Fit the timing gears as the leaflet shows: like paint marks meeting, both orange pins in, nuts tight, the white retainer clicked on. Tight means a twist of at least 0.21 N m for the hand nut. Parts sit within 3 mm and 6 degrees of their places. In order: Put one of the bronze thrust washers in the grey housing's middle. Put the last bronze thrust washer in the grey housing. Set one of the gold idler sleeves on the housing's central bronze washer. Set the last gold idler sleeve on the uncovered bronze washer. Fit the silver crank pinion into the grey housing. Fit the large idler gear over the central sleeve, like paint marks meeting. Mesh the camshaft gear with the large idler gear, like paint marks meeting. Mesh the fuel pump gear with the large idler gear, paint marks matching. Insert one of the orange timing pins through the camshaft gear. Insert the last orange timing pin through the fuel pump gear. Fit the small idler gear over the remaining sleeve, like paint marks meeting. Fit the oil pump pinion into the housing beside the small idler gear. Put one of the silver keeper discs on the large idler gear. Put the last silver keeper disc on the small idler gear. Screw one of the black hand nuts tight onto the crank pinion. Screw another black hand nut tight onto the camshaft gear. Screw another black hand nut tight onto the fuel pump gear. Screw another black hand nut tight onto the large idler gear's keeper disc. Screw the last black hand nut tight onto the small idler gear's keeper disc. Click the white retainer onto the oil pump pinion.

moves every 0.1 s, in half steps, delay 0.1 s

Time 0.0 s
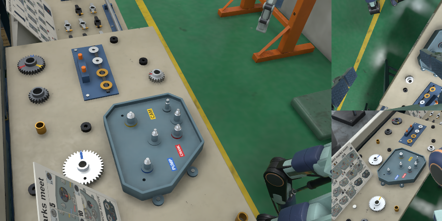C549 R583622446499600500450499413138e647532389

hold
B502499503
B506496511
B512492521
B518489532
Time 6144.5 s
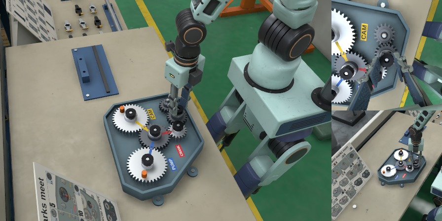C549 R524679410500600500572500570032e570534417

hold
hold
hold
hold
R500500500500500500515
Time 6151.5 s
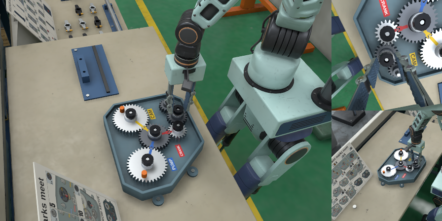C549 R524679410499600501407499463040e573537400

R500500500499392498500
R500500500500392500500
R500500500502394499500e495496514
R500500500502394499500
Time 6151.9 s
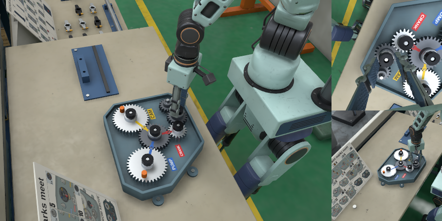C549 R524679410499600500465500406040e572536408

R500500500500394500500
R501500502499392498500
R501500502502392499500
R499500498500392500500
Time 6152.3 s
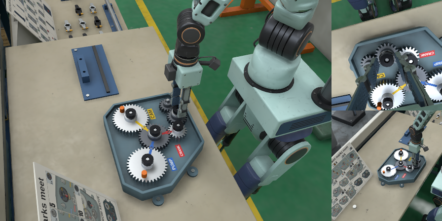C549 R524679411500600500544500410040e571535411

R502500499500392500500
R500500500500394500500
R500500500502394499500
R500500500502392499500
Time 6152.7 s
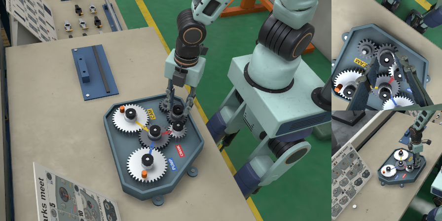C549 R524679410499600500596501471040e570535414

R500500500500392500500
R500500500500392500500
R500500500500392500500e498500501
R500500500499392498500
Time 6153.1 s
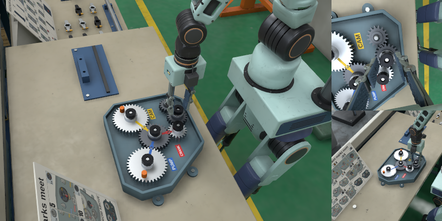C549 R524679410499600500586501551040e570534417

R502502499500392500500
R500500500500400500500
R500500500500438500500
R500500500500478500500
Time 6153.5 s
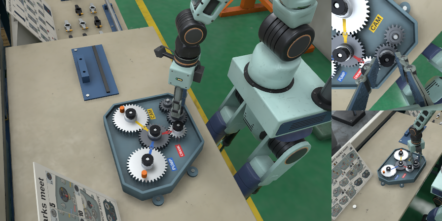C549 R524679410499600500528500596040e569534418

R500500500
hold
R500500500500502500478
hold
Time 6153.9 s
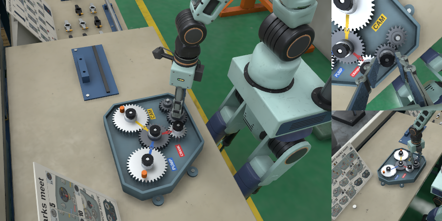C549 R524679410499600500524500597040e569534418

hold
hold
hold
hold
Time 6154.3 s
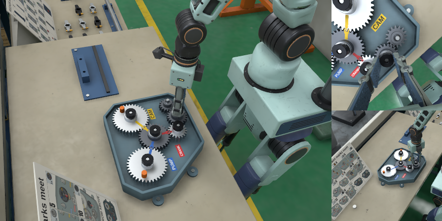C549 R524679410499600500524500597031e569534418

hold
hold
R499500498500546500500
R499500498500592500500
R499500498500608500500
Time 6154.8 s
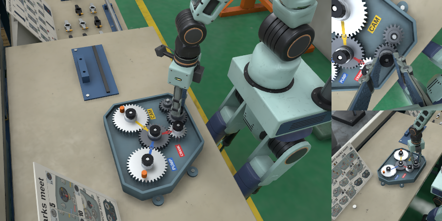C549 R524679410499600500547500588031e569534418

R499500498500610500500
R499500498500610500500
R499500498500610500500
R499500498500610500500
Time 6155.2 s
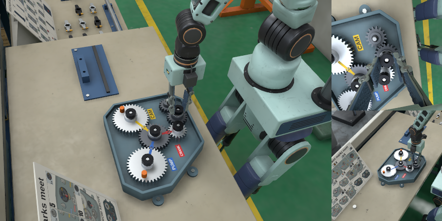C549 R524679410500600500597500526031e569535416

R499500498501608502500
R500500500501608502500
R500500500498610501500e507502482
R500500500500610503500
